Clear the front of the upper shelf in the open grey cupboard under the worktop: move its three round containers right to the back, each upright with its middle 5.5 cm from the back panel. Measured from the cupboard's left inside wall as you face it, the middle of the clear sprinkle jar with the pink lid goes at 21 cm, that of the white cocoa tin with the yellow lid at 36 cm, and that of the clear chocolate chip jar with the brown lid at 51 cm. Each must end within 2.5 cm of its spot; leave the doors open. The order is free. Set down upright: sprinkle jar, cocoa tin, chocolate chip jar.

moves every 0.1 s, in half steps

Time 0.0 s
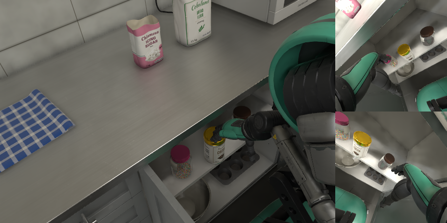C543 R584690428499600501439499579096t515488623i521606624m504606625r487607622l472604602e684627404 L533673388500600500561500421096t515512623i521394624m504394625r487393622l472396602e564630285

hold
R492500504496502505500 L493506499504496495500
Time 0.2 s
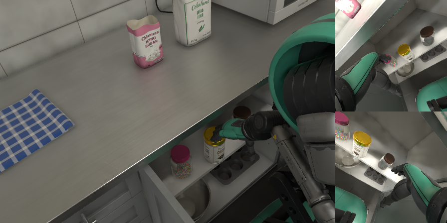C543 R584690428499600500439499579096t515488623i521606624m504606625r487607622l472604602e684627404 L533673388500600500561500421096t515512623i521394624m504394625r487393622l472396602e564630285

R477500509489504514500 L483518499510490488500
R466500516484506523500 L473530498515484481500
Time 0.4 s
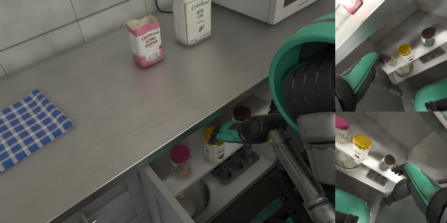C543 R581690429493600496440499580096t515488623i521606624m504606625r487607622l472604602e684628405 L531675388505600504565500424096t515512623i521394624m504394625r487393622l472396602e563630285

R461502519481508529500 L467536499521480478500
R463504519480510530500 L464538499522478477500
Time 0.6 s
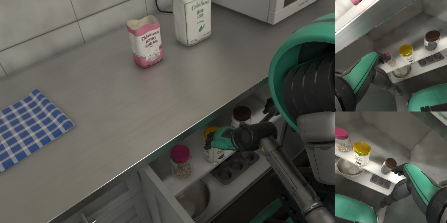C543 R577691430483598489443499582096t515488623i521606624m504606625r487607622l472604602e683628405 L528679389512598512570500428096t515512623i521394624m504394625r487393622l472396602e563629284

R469504519480512530500 L463540498523478478500
R476504517480516530500 L464540496525478479500
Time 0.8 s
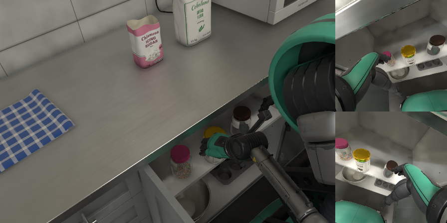C543 R573691432472595483446499584096t515488623i521606624m504606625r487607622l472604602e683628406 L525683389519596521575500434096t515512623i521394624m504394625r487393622l472396602e562629283

R483506514483518530500 L464540496527476480500
R493508512483520530500 L464540496527476480500
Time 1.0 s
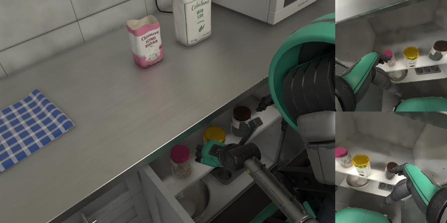C543 R571691433462590480452499588096t515488623i521606624m504606625r487607622l472604602e683629404 L521687389523592532580500440096t515512623i521394624m504394625r487393622l472396602e562628282

R501510508486520530500 L464540496525476482500
R509510508487524528500 L464540496527476483500
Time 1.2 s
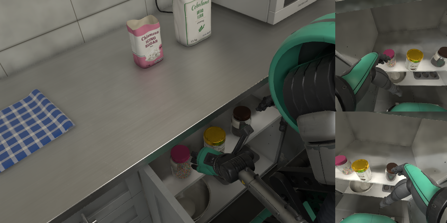C543 R571692434451584478458499591096t515488623i521606624m504606625r487607622l472604602e684628401 L518691389526587542585500447096t515512623i521394624m504394625r487393622l472396602e561628282

R517512504490526528500 L464540496528476484500
R522516505491526526500 L463542495529476487500
